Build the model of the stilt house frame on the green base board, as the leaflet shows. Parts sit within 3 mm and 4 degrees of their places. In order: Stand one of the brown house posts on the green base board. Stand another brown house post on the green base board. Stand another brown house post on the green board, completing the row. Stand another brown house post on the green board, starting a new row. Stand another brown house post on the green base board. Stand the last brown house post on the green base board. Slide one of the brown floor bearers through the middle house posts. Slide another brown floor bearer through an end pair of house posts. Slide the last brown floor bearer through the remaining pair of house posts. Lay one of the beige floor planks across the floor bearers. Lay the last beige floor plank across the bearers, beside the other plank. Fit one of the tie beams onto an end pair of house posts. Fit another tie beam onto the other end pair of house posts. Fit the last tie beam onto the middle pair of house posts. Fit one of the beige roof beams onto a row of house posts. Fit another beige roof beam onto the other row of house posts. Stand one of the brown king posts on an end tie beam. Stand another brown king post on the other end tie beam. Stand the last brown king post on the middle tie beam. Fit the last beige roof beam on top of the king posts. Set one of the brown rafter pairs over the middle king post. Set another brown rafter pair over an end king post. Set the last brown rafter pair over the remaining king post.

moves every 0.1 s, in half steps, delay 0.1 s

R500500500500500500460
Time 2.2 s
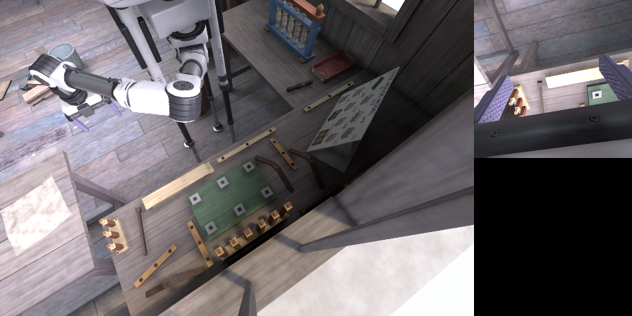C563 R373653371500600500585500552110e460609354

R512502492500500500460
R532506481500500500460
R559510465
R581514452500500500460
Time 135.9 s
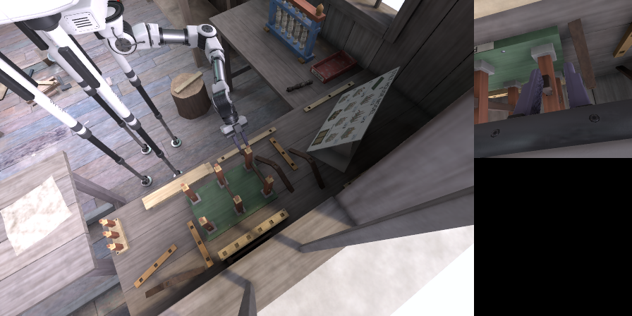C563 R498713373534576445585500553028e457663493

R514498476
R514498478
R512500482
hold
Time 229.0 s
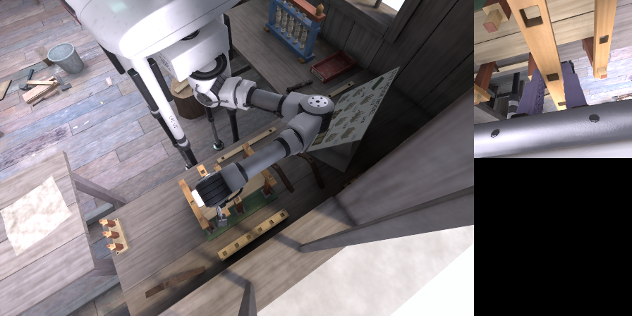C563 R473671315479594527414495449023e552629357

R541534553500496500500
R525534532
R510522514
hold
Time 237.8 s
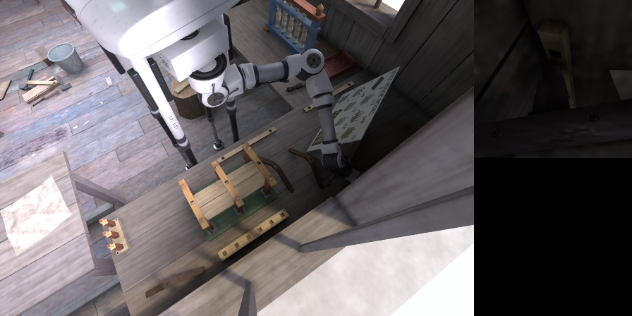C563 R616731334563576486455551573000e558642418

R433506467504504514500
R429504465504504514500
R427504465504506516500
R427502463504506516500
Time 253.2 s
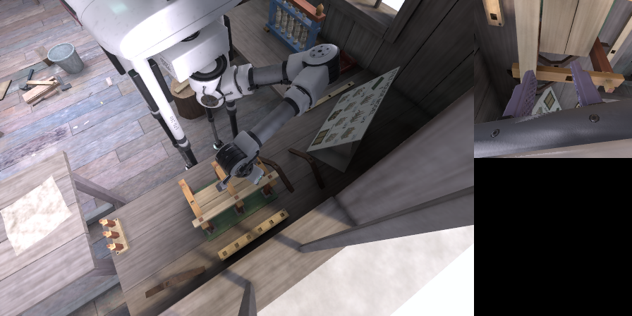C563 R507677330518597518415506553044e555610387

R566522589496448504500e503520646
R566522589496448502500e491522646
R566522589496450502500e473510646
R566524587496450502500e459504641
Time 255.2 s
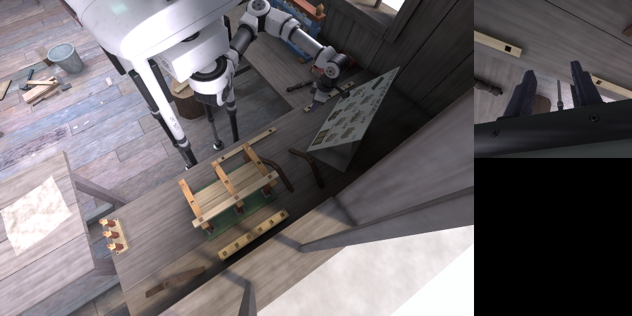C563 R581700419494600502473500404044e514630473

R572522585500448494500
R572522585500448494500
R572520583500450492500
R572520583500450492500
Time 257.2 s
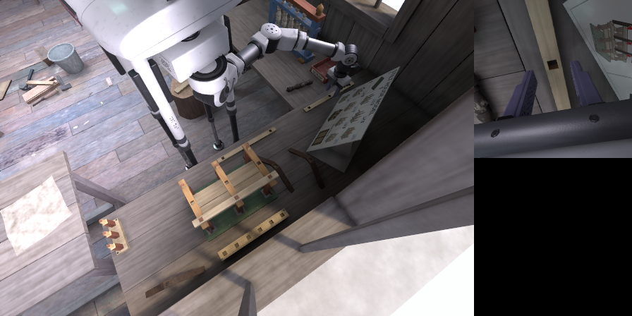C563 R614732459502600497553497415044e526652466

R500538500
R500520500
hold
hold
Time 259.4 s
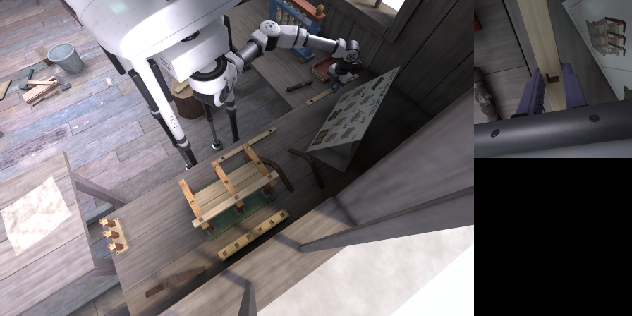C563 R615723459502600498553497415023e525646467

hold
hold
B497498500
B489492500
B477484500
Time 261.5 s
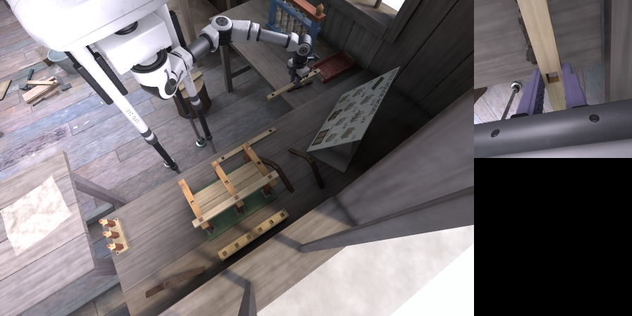C563 R566722470502600498552497415023e477646478

R498476498500502500500
R494452492500506500500
R480432474500518500500
R465426453500532500500
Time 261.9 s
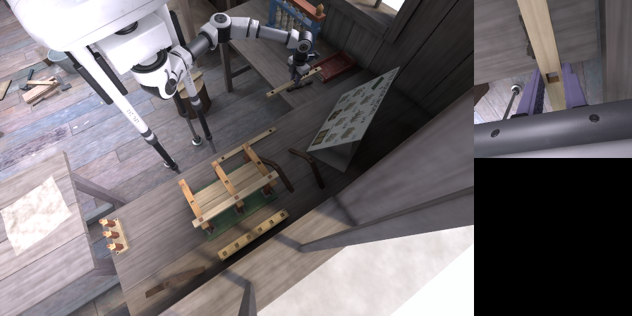C563 R564714468502600498547497412023e474641480

R449436431500546500500
R442452419500556502500
R436464411498560502500
R436466409498562502500
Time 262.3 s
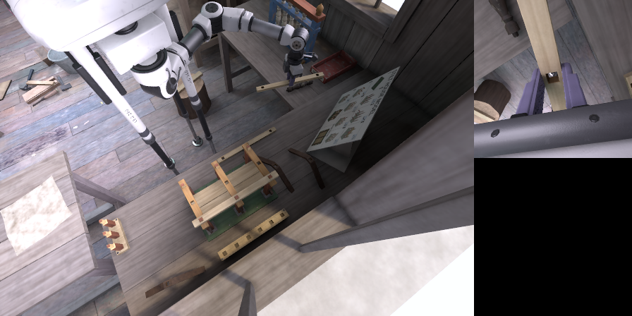C563 R551701450502600498507497400023e467634484

R436466409498562500500
R438466409500562500500
R438466409500562502500
R438466409500562502500e500488498
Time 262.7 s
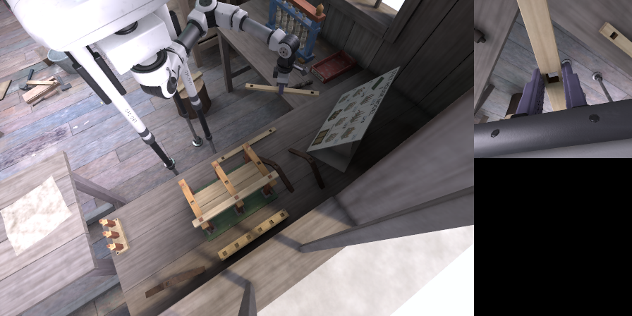C563 R540695433503600498468499405023e464629485

R438466409498562502500
R438466409498562502500
R438464409498562500500
R438464409500562500500
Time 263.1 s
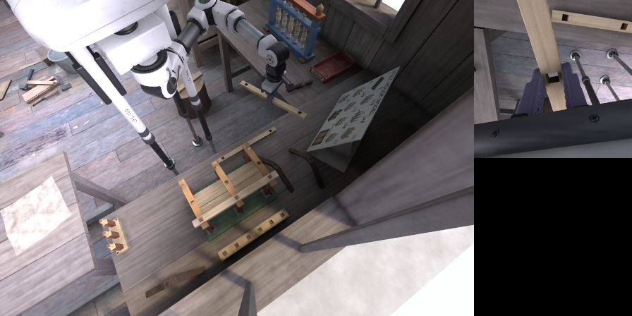C563 R527687414502600497430499428023e466626484

R438466409500560500500
R438466409500560502500
R438466411498560502500
R440466411498562500500
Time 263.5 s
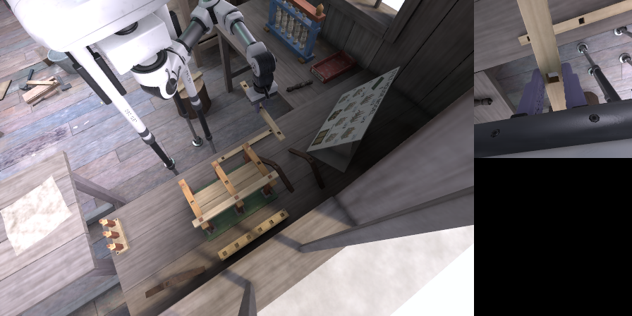C563 R513680396502600497406500465023e473622478

R440466409498562500500
R438464409500560502500
R438466411500560502500
R438466411500560500500
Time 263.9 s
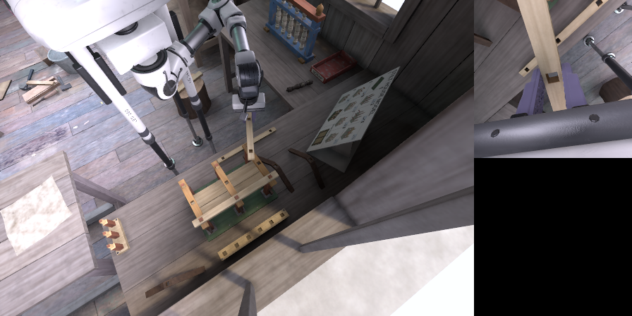C563 R498672374501600496401501514023e485619467

R438466411500560500500
R438466409500560500500
R438466409498562500500
R438468409498562500500
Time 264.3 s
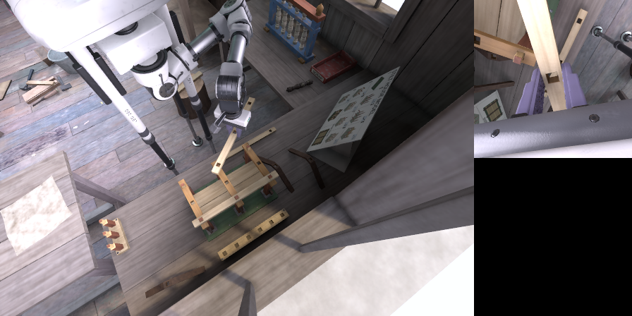C563 R487666358500600496414502551023e497615449

R438478409500560502500
R438496411500558502500
R449532427500548500500
R465564449500534500500
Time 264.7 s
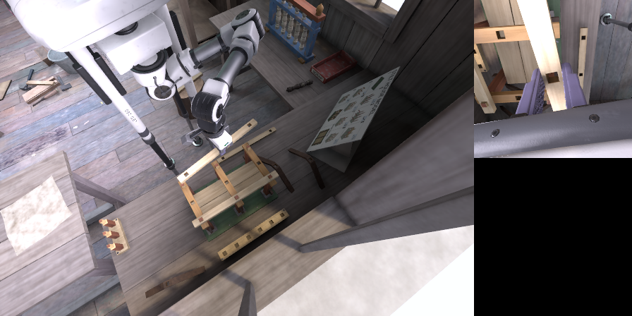C563 R474666340499600497441502581023e506614426

R480570474498518500500
R492556492
R500532500
R500512500500500500500
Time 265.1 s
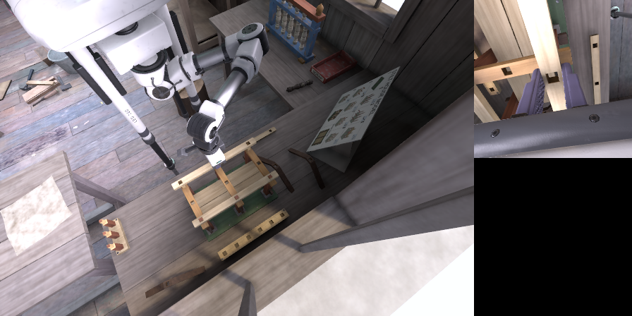C563 R471677337499600496448503585023e508619421

hold
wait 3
R502498500
hold
R502500500
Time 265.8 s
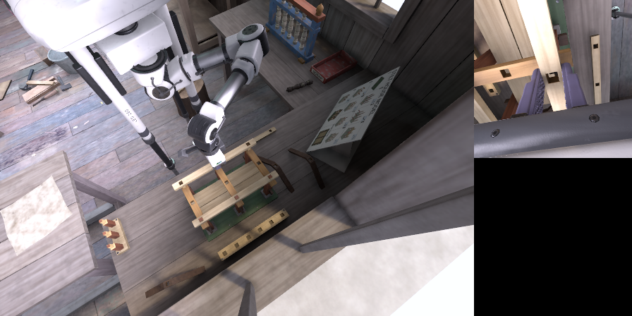C563 R471677337499600496448502585023e508619421

hold
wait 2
R500502502
R500506502
R500508502
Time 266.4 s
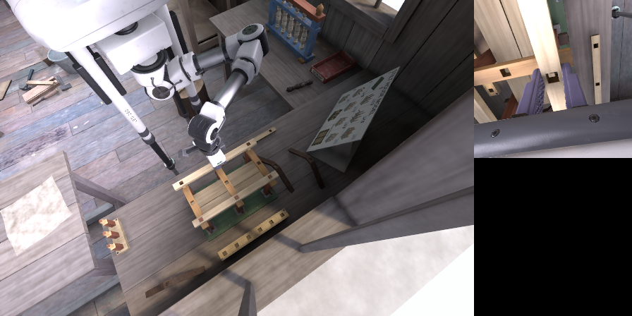C563 R472678337499600496448503585023e509619421

R500510500
R500510500
R500510500
R500510500
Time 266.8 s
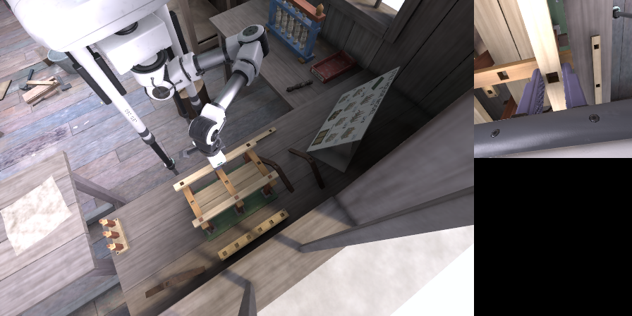C563 R471680337499600496448503585023e509620421

R500510500
R500510500
R500512500
R500512500
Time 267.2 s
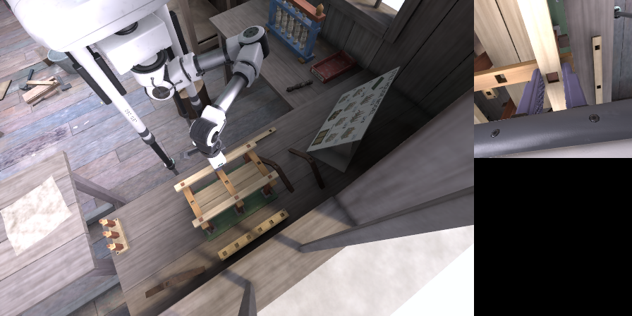C563 R471682337499600497448502585023e509621421

R500510500
R500508500
hold
R500500500
hold
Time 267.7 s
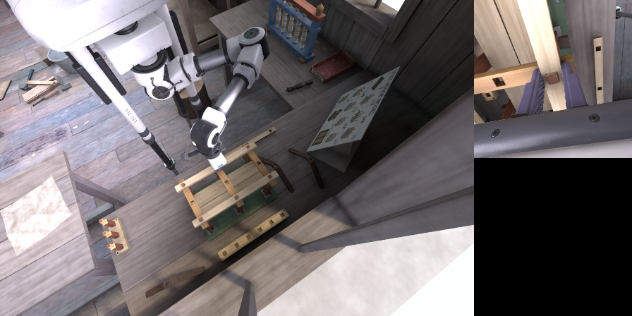C563 R471684337499600496448503585023e509622421

hold
hold
hold
hold
R500500500500500500515
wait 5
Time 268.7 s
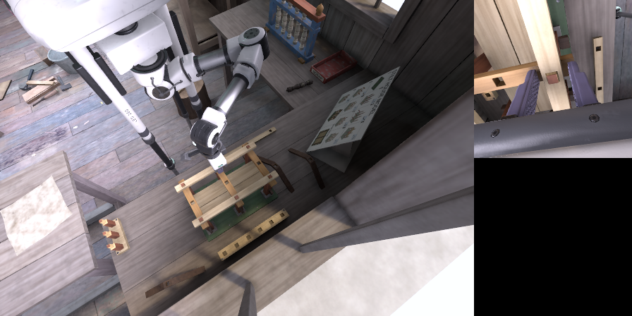C563 R471684337499600496448503585038e509622421

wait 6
R498478500
R494454498500502500503
R474444484500512500500
R451452467500522500500
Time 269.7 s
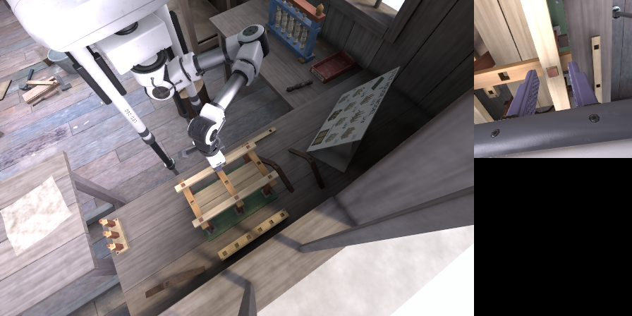C563 R469676336499600496451503587041e509618419

R427476453500532500500
R413500444500538500500
R407512440500540500500
R407514438500540500500
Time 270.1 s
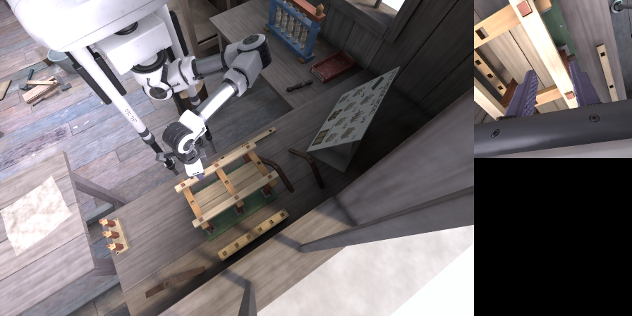C563 R452674325498600497474503597041e508616398

R407514438500540500500
R407514440498540500500
R407514440498540500500
R407514438500540500500
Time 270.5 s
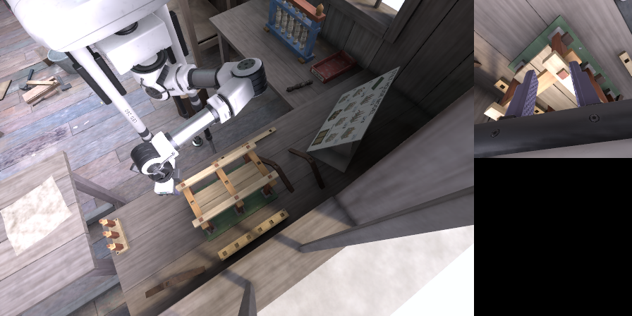C563 R433677313498600497503503600041e502616372

R407514438500542500500
R407512438498542502500
R405512440498540502500
R405512440500540500500
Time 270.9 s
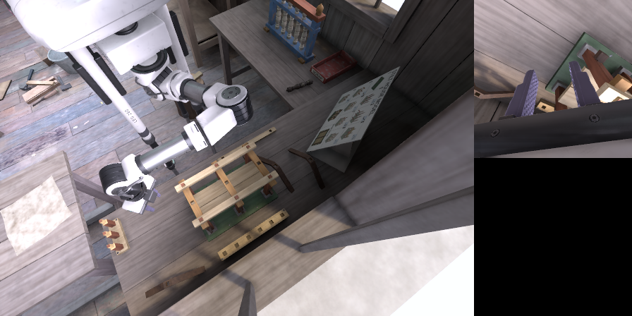C563 R410680299497600498535503594041e490619351

R405512440500540500500
R407512438500540500500
R407512440498540500500
R405512440498540500500
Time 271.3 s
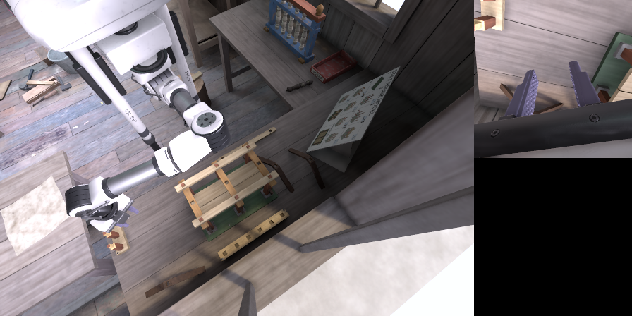C563 R391683287498600499561503579041e473622334

R405514440500540502500
R407518440500540502500
R415536444500538500500
R425554451498534500500
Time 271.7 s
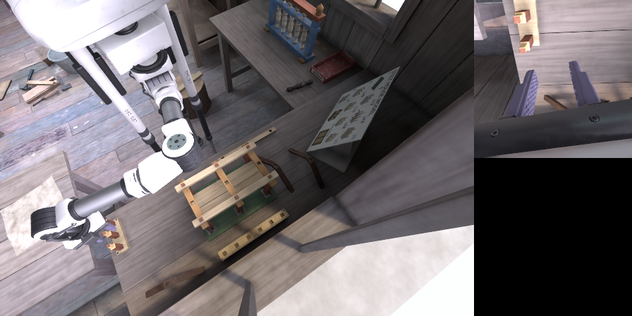C563 R374688276497600500578502562041e453627322

R447576465498524500500
R468588477498514502500
R488578490500506502500
R498556496
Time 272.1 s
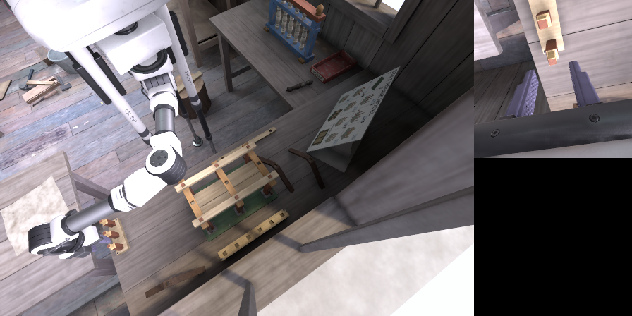C563 R366704271497600500585503552041e444636318

R502530498
hold
R500500500
hold
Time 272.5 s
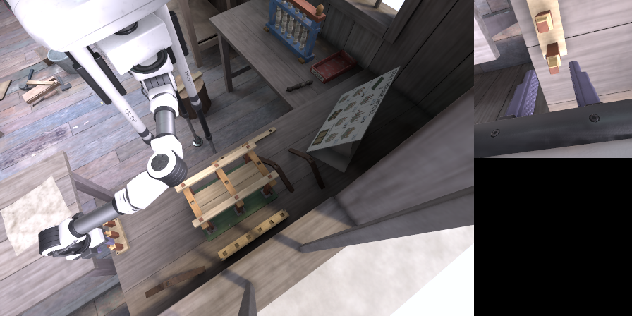C563 R366708271497600500585503552041e444638318

R500502500
R502520500
R502540498
R502556498
R500558500
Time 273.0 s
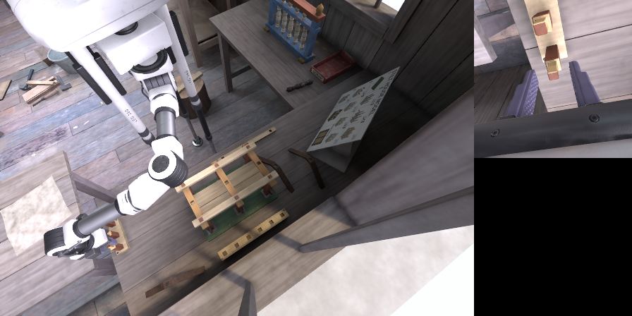C563 R366715271497600500585503552041e443642318

R500550502
R500534500498498500500
R500518500
hold
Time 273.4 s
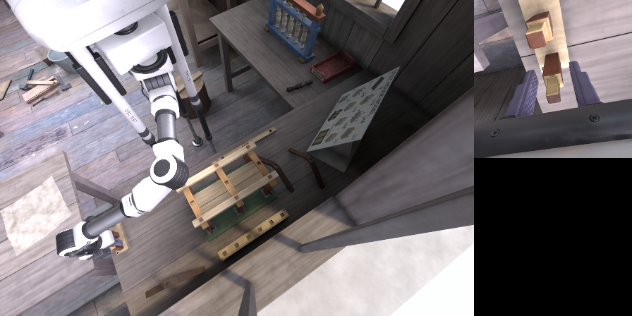C563 R366723271497600499585503553041e443646318

hold
R500500500500500500460
hold
hold
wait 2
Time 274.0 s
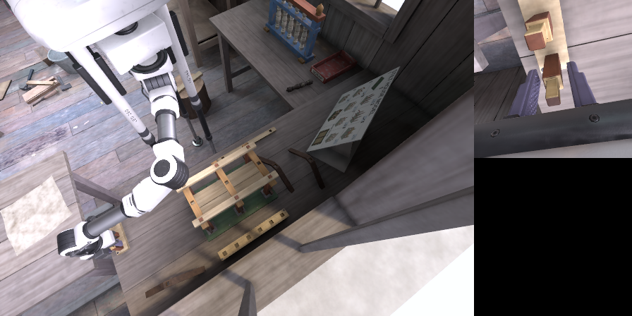C563 R366723271497600499585503553021e443646318

hold
hold
hold
R500478500
R506454502500498500500
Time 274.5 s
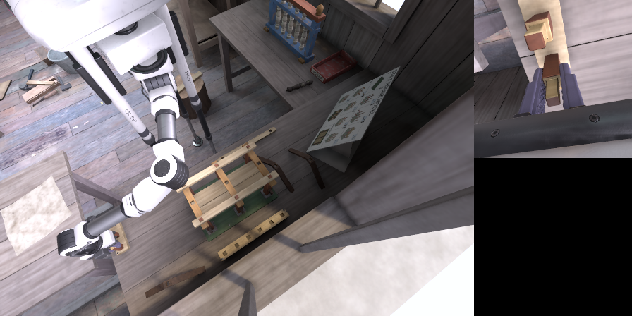C563 R366722271497600499585503553019e443645318

R530440511500486500500
R556440523500470500500
R577444531500458500500
R587448536502454500500
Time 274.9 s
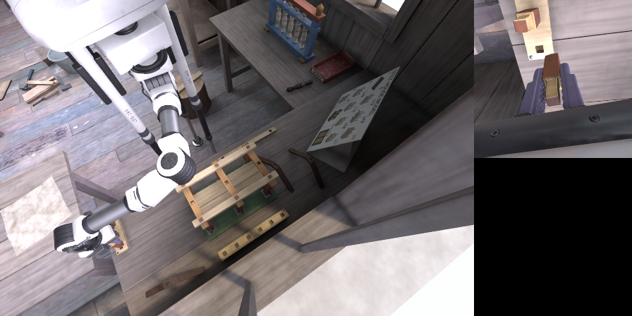C563 R376709275497600498574504567019e454637322

R589450536502452500500
R589450536502452500500
R589450538502452500500
R589450536502452500500
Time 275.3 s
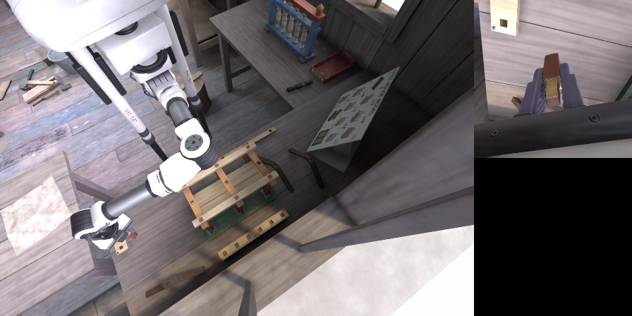C563 R394698282497600498547503588019e472630331

R589450536500452500500
R589450536500452500500
R589448536502452500500
R587448536502454500500
